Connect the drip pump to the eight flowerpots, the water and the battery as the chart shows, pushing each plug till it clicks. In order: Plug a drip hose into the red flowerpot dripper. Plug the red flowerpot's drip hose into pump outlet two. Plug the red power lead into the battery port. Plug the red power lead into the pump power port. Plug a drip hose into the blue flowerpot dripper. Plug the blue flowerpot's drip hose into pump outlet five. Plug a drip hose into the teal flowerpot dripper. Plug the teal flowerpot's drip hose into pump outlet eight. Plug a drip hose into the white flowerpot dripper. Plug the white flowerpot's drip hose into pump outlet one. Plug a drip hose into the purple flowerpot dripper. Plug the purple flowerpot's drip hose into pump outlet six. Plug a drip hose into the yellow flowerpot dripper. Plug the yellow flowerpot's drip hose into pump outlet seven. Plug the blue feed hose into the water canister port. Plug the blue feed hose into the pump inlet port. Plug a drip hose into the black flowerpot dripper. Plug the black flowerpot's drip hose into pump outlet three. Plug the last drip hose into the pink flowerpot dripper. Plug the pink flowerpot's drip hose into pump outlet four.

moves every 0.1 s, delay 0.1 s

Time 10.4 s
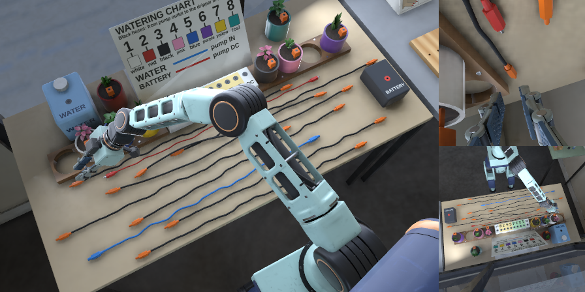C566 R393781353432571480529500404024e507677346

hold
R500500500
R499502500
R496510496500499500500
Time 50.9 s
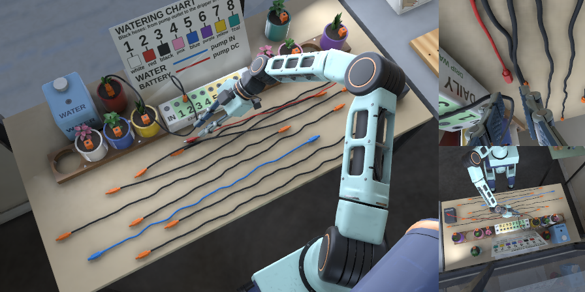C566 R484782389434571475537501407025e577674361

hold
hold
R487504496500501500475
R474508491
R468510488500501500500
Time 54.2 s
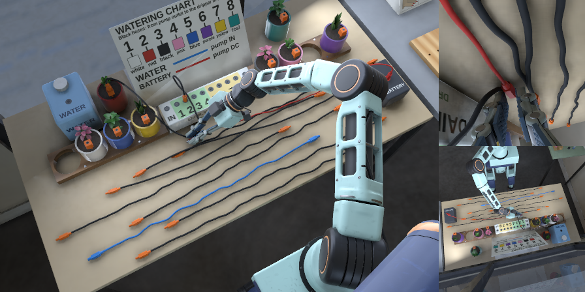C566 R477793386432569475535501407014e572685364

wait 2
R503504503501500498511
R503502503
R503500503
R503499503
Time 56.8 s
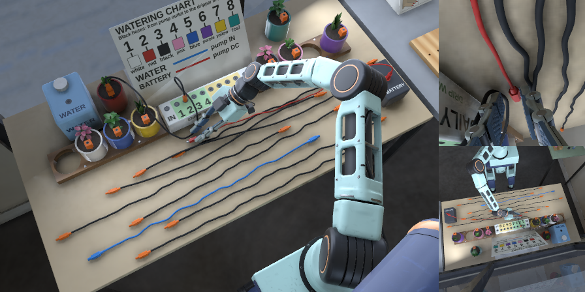C566 R481793390435571472541502409025e572685364

R496506495
hold
R497506496499499499475
hold
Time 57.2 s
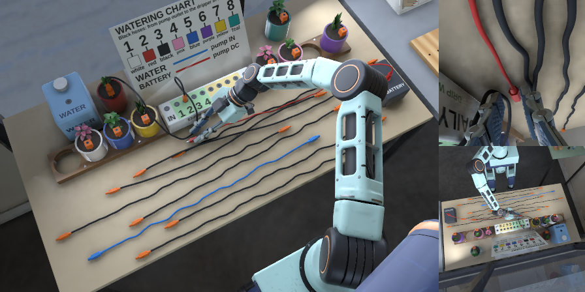C566 R480793389435571473541502409025e572685364

hold
hold
hold
hold
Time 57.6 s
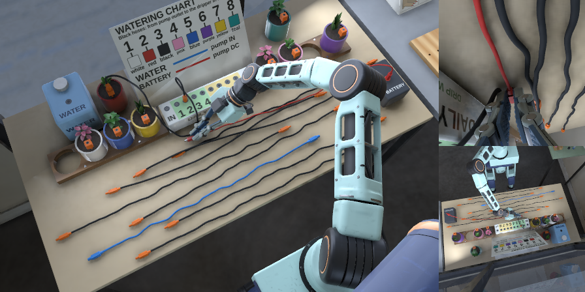C566 R480793389435571473541502409007e572685364

R500505496
hold
hold
R502501497
R504498498
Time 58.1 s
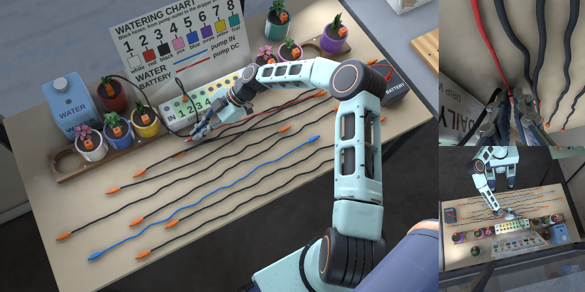C566 R480793389435571472541502409006e572685364

R508496503
R513496508
R519498513
R523500516
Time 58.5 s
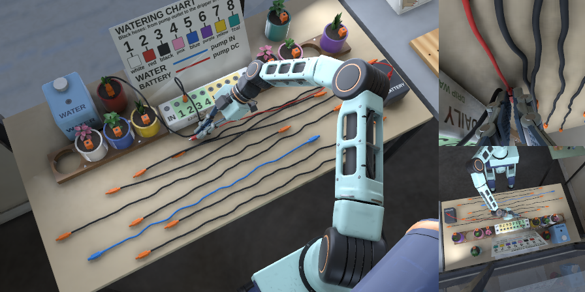C566 R484792391436571471542501409006e573684363

R524502516
R520503513
R514504509
R507503505
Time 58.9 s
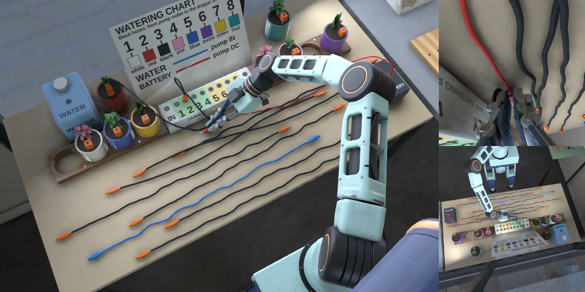C566 R493793397436571471542501409006e577686363

R503502501
R501501500500500500518
hold
hold
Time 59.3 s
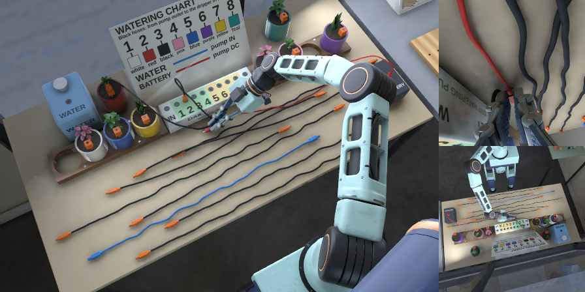C566 R494793397435571471542501409012e578687363

hold
R500500501
R500495501
R500489501
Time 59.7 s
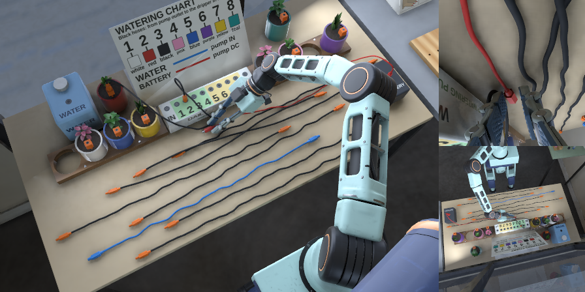C566 R495793397435571471542501409024e578687363

R501483501
R503480502
R505480503
R506482503e500485497
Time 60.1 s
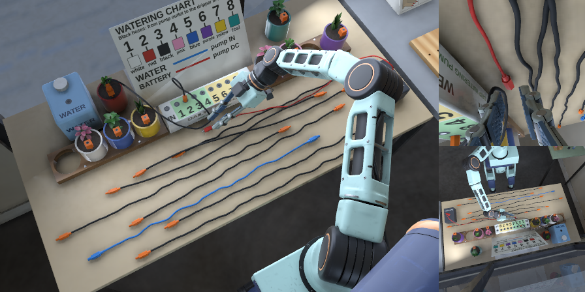C566 R496786398436571471542501409024e579682362

R504490501e500491498
R500497500
hold
hold
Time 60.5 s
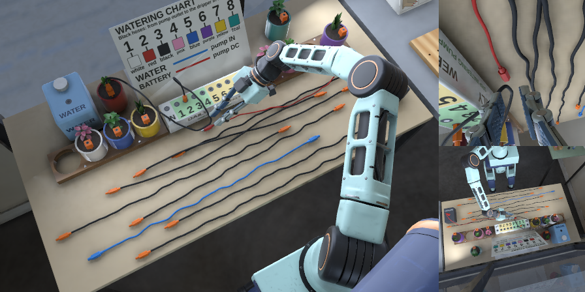C566 R497782399436571471542501409024e579678361

R508506509500499500500
R515513517500498500500
R512519513500497500500
R505521505500497500500
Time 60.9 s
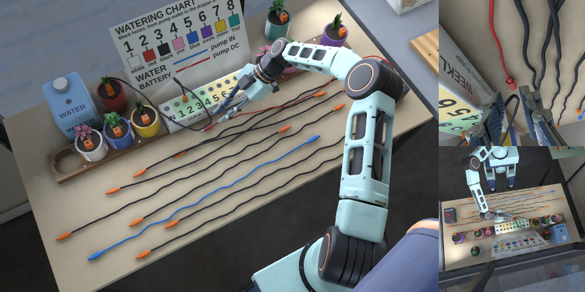C566 R501786403436571470544501410024e579682362

R498519499
R493515496
R490510494
R487507493
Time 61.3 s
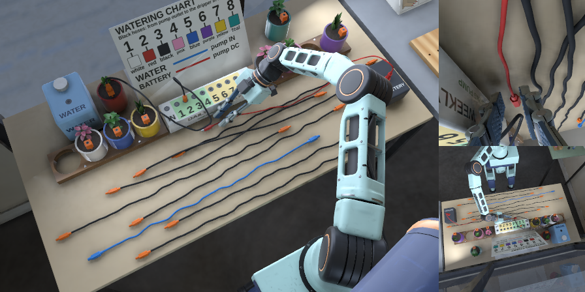C566 R500793402437571468546501411024e577690363

R486503493
R486502493
R488501494
R490502495
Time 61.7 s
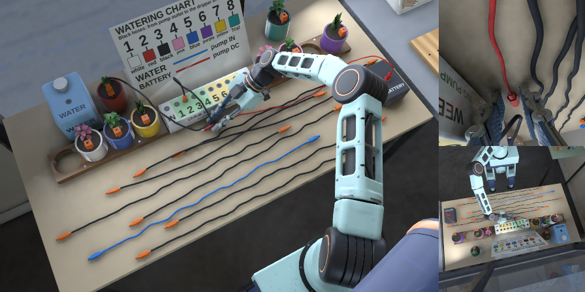C566 R494794399437571468546501411024e575690364

R493502497
hold
R498502498
R499502498500500500476
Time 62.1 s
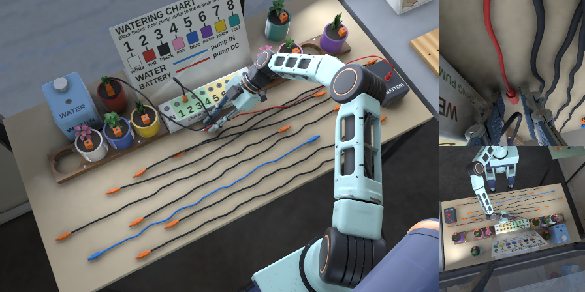C566 R492794399437571469545501411024e573689364

hold
hold
hold
hold
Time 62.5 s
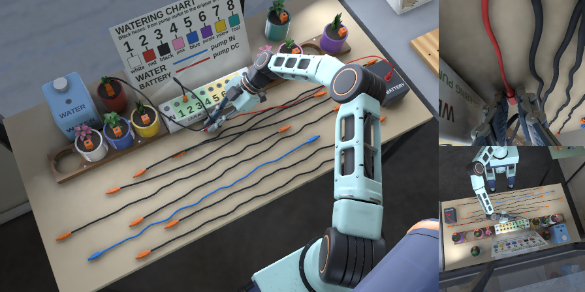C566 R492794398437571468546501411014e573689364

hold
hold
hold
Re495496500
Re485491501
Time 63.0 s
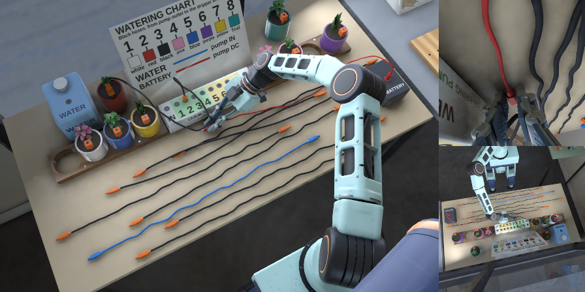C566 R492794398437571468545501411014e573689364

Re479488501
Re479488500
Re477489500
R500501501e474491500
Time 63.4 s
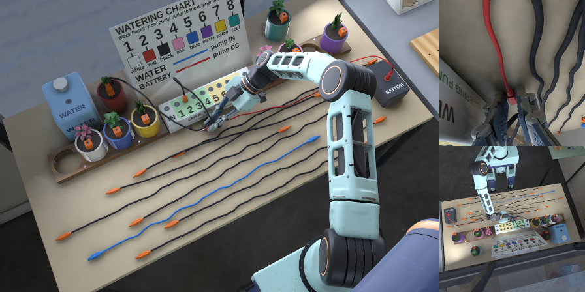C566 R491795398436570469545501411014e567685364

R502501501e475492499
R509498504e487492498
R519494508
R531483511
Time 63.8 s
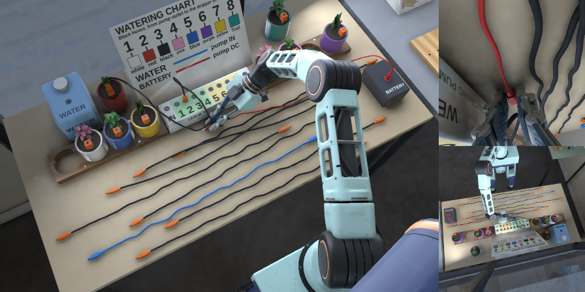C566 R494794399437571468546501411014e558682364

R539472511500499500500
R537463506503494494500
R528458501507488488500
R516459498513480481500
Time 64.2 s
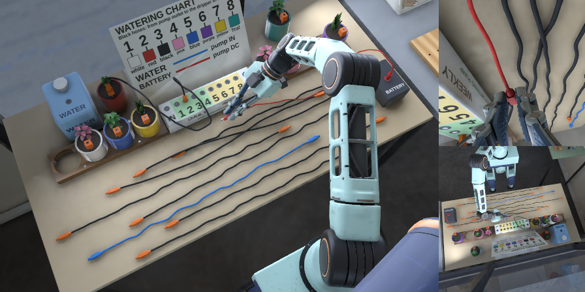C566 R509781403443575468550502414014e564673362

R507464498518474476500
R501467499522472476500
R498468499525472478500
R497469498527473481500
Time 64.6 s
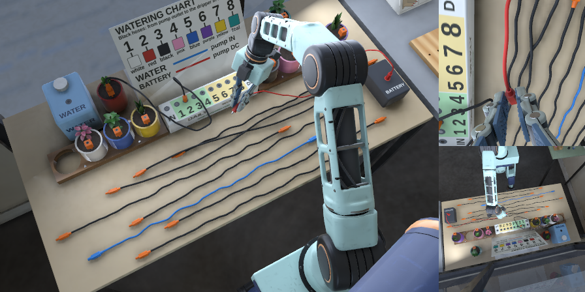C566 R512766402481596479578502438014e549650351

R496469499529472483500
R497471501531472487500
R499474504531472490500
R503485505527477494500
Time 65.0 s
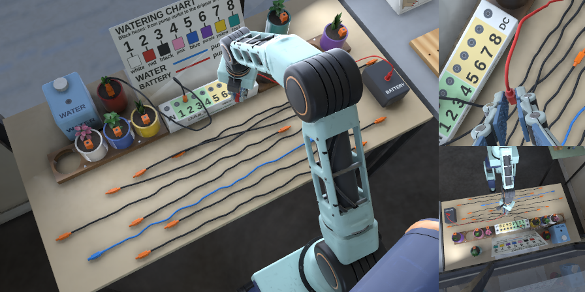C566 R511753402504598521597502476014e537630329

R506499506522482497500
R509506507518484499500
R510511507518484500500
R512517508519483502500e446524492
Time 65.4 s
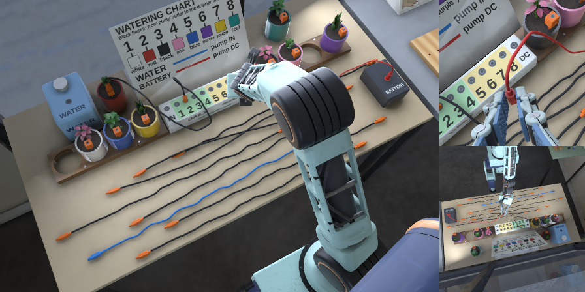C566 R514753405497586551600501504014e530623316

R513521512521483503500e449537509
R514523524517488502500e465543527
R509528537
R501527539502498500500
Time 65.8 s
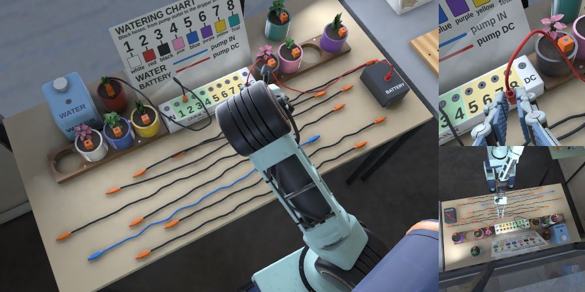C566 R520762412482571568597501525014e511637319

R497519530
R496509517
hold
hold
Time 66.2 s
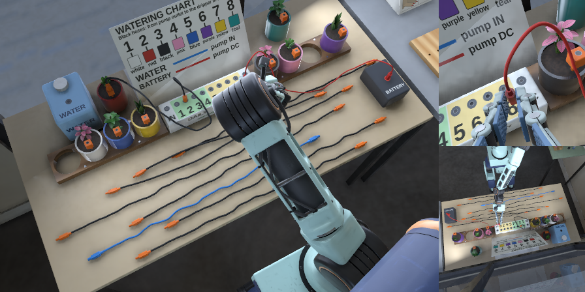C566 R519769423481570569597501526014e509647330

R500500500
hold
R501501504
R506503516
R508505526500500499500
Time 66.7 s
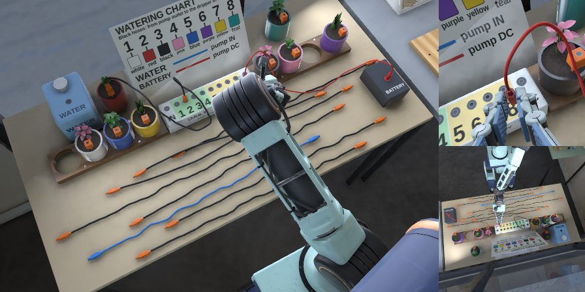C566 R519769424482570569597501525014e509648331

R504508526
R498509519
R497508511
R499507505
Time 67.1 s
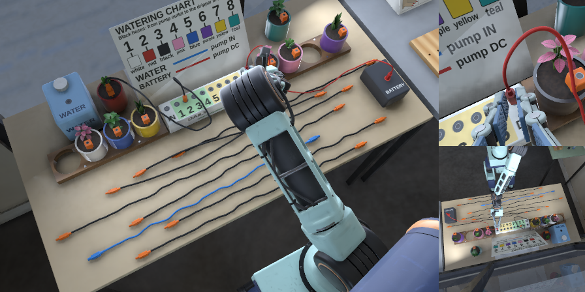C566 R520773434482571569597500526014e512653337

R499504502
R500503500
R500504500
R500505500
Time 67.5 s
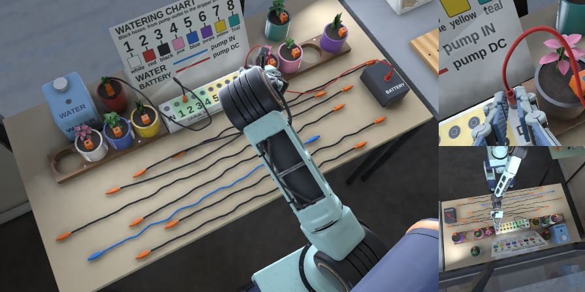C566 R520775435482570569597500525014e512655338

R499506500
R500508500
R500511499
R500514499
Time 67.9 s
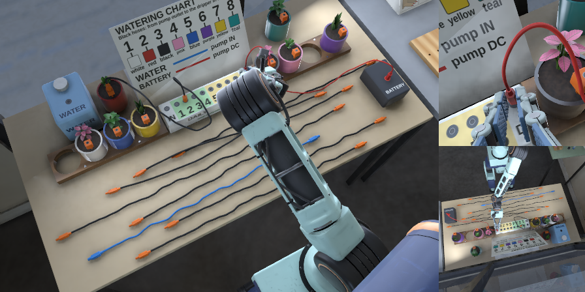C566 R520776435482570569597500525014e511657339

R500515499
R500515499
R501513499
hold
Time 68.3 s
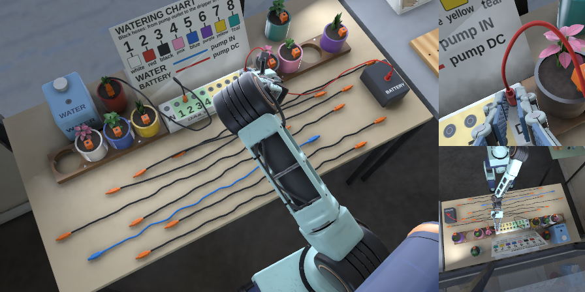C566 R520778435482568571597500525014e509660339

hold
R500505500
R500499501
R500498501
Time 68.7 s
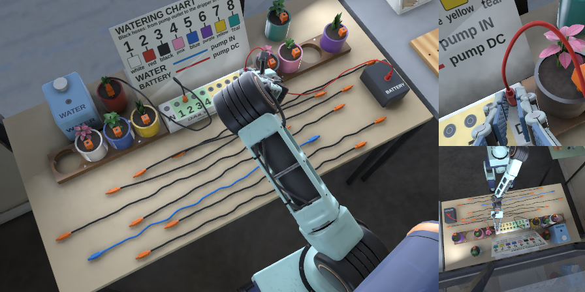C566 R520778435482570570597500525014e509660339

hold
hold
R500498501500500500510
R500498500500500500507
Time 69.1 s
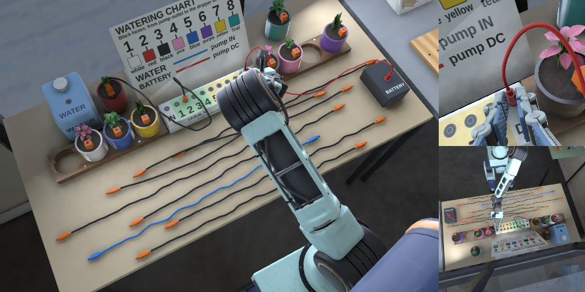C566 R520778435482571568597500525014e511658339

hold
hold
R501496496
R503487489500500501500
